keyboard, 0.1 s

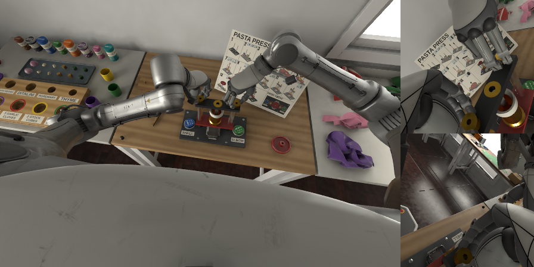R 140 530 364, 1 100 0, -96 1 -29, 20, tips 16 33 134, 26 68 135, 7 69 135, -11 44 66. L -2 532 384, -2 100 0, -69 -1 -72, 20, tips 16 -34 133, 26 -70 135, 7 -69 134, -11 -46 61. Base. Head 9 66. Camera 1581, 0 91 41, 100 0 0

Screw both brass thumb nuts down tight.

R> e12 x15 thumb -1 -5 2 index 1 2 1 middle 0 3 1 ring 0 1 -1 L> e12 x15 thumb 0 -2 -1 index 0 1 0
